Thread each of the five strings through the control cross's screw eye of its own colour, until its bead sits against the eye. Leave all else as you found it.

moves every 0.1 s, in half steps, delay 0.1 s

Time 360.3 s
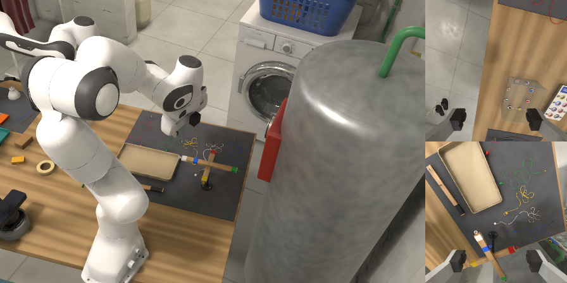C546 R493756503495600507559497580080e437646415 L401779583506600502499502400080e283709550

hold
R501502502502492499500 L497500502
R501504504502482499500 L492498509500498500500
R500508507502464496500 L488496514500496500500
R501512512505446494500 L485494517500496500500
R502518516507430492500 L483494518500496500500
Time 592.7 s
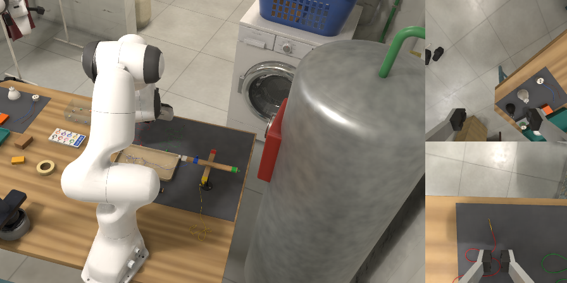C546 R455806564504597522598500480012e453675479 L314756633504600505556502417080e239697536

R499512506
R500506503
R500504500
R500504500
R500504500
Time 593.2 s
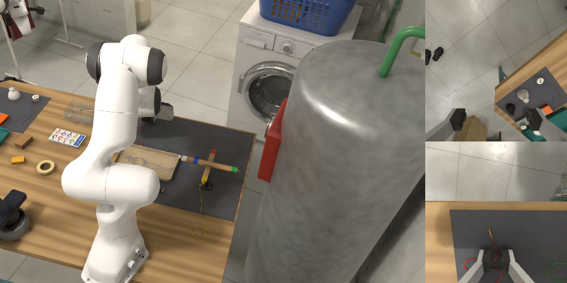C546 R455808565504598519598500479012e454676480 L314756633504600505556502417080e239697536

R500504500
hold
R500502500
hold
hold
R500502500
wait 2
R500502500500500500497
hold
R500502500500500500497
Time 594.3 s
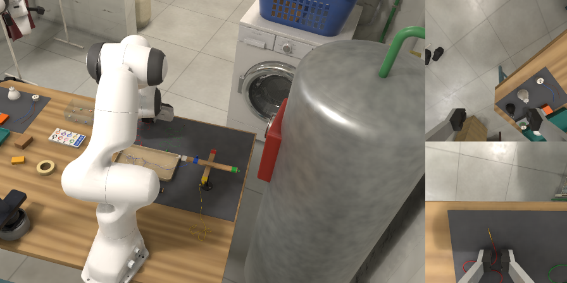C546 R455809565504598519598500479012e454677480 L314756633504600505556502417080e239697536

R500502500500500500497
hold
R500502500500500500497
hold
hold
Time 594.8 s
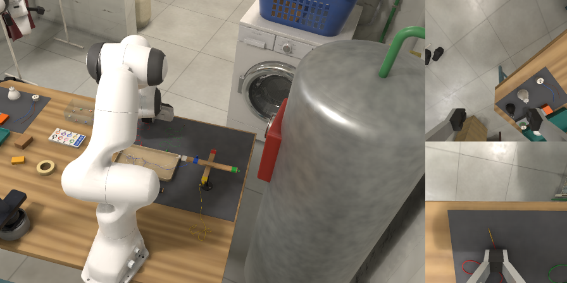C546 R455809565504598519598500479000e454677480 L314756633504600505556502417080e239697536

hold
hold
R500496500
R500486500
R497464500503500500500
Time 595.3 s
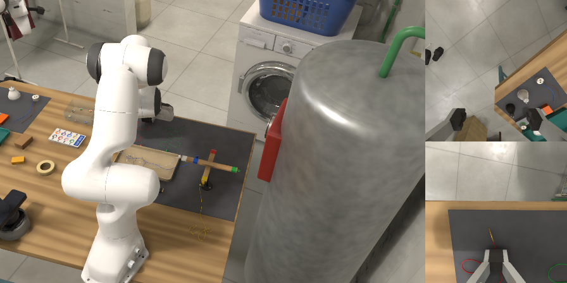C546 R455808565504598519598500479000e454676480 L314756633504600505556502417080e239697536

R496446498504500499500
R495434496506500498500
R496436495506500498500
R496450498506500498500
R496470498504500499500
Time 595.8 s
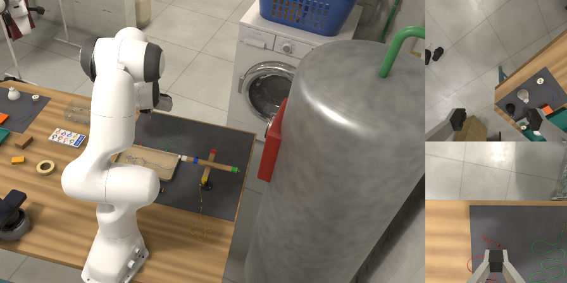C546 R454792564505597525598500479000e453666470 L314756633504600505556502417080e239697536

R497486500
hold
hold
hold
hold
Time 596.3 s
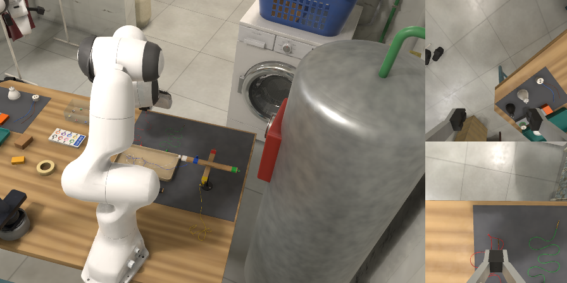C546 R454790564505597525598500479000e453665469 L314756633504600505556502417080e239697536

R500500500
hold
hold
hold
hold
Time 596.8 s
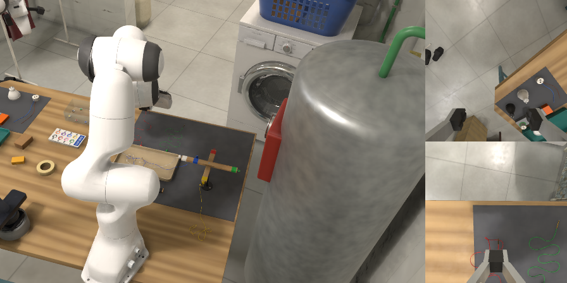C546 R454790564505597525598500479000e453665469 L314756633504600505556502417080e239697536

hold
hold
hold
hold
hold
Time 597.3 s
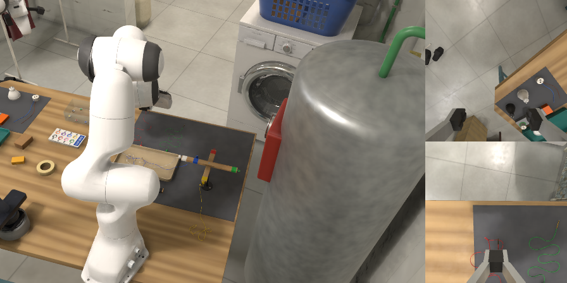C546 R454790564505597525598500479000e453665469 L314756633504600505556502417080e239697536

hold
hold
hold
hold
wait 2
R498490497500504500500
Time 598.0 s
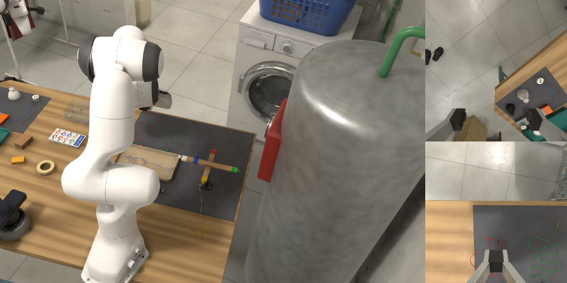C546 R454790564505597525598500479000e453665469 L314756633504600505556502417080e239697536

R496480495500510500500
R498470491500514500500
R506464485498516501500
R516458475498518501500
R528458464497520500500
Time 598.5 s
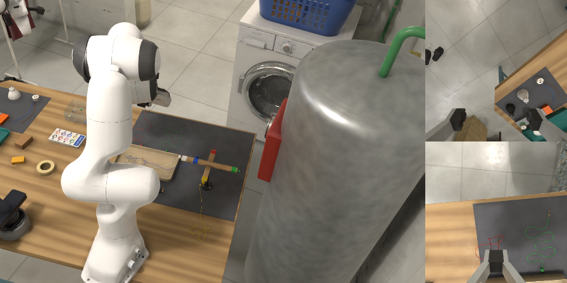C546 R455782560508597524594501466000e451659462 L314756633504600505556502417080e239697536

R543466454499518498500
R557476449500514500500
R562484446498510501500
R563484444498508501500
R562486445499508498500
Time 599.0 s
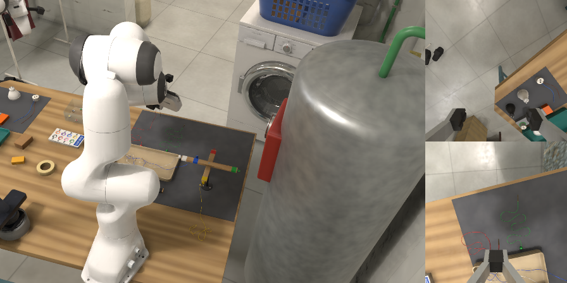C546 R470775546511597522589501454000e454652450 L314756633504600505556502417080e239697536

R561486448499510498500
R561486448500510500500
R564486446500510500500
R563486444498510501500
R563486444498510501500
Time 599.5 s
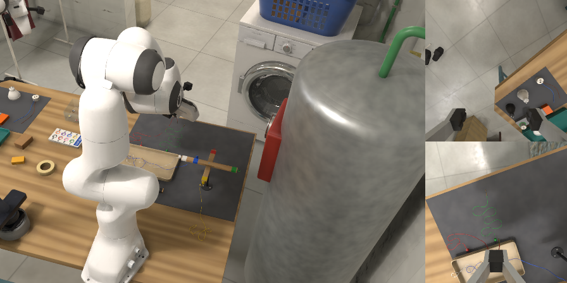C546 R488771532513597522584501446000e457649438 L314756633504600505556502417080e239697536

R566486445499510498500
R563486444499510498500
R560486447500508500500
R560486450500508500500
R563486447499510498500
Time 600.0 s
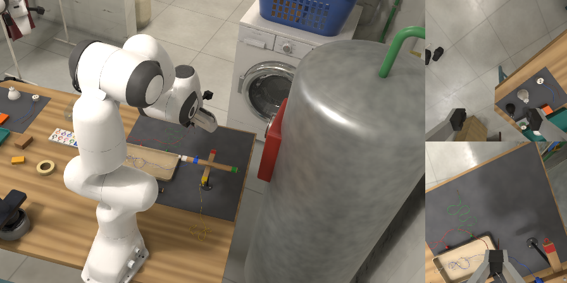C546 R505767517515597521580501439000e458646428 L314756633504600505556502417080e239697536

R563484447499510498500
R555490450500510500500
R548494458500508500500
R539500468499506498500
R524504479
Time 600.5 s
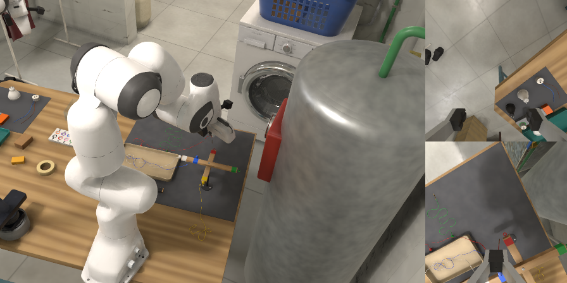C546 R520765505517597519575500433000e459646422 L314756633504600505556502417080e239697536

R512510489500502500500
R505510496
R502508499
hold
R500502500
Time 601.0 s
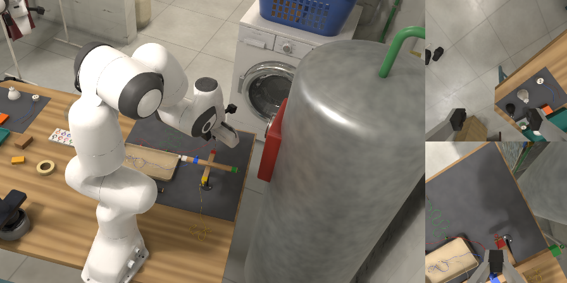C546 R521767503517597519574500433000e460646424 L314756633504600505556502417080e239697536

hold
hold
hold
hold
hold
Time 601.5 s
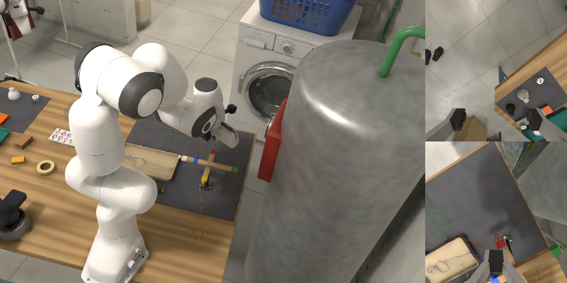C546 R521767503517597519574500433000e460646424 L314756633504600505556502417080e239697536

hold
hold
hold
R500500503
R500502503
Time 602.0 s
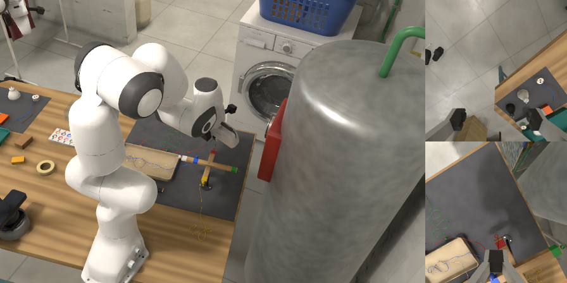C546 R521767503517597519574500433000e460646424 L314756633504600505556502417080e239697536

R498504504
R498504504
R497504502
R497506500
R498506497
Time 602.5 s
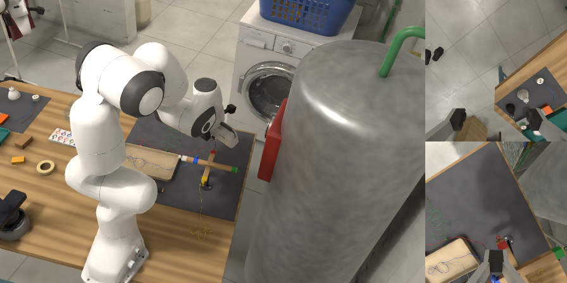C546 R521768504517597519574500433000e460646425 L314756633504600505556502417080e239697536

R498506497
R499506498
R499508498
R499508498
R499510498
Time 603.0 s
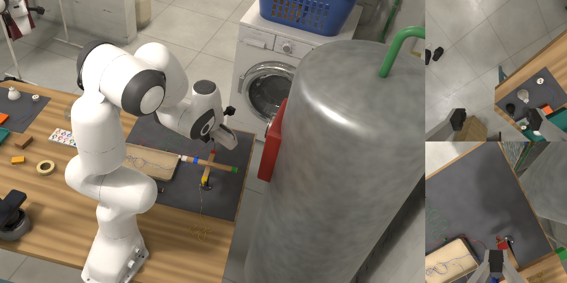C546 R520770503517597519574500433000e461647427 L314756633504600505556502417080e239697536

R499510498
R499510498
R500510500
R500512500
R501508502
